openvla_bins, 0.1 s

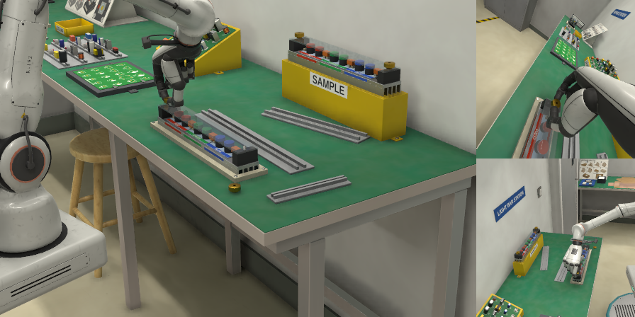R -169 -135 1923, 1 91 42, -42 -38 82, 6, tips 25 46 154, 26 85 156, 9 63 90, -14 59 81, -31 59 73. Base. Camera 688, -3 -92 -39

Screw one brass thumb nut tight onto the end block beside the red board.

128 128 128 129 152 138 0 128 128 128 128 128 128 128 128 128 128 128 128 128 128 128 128 128 128
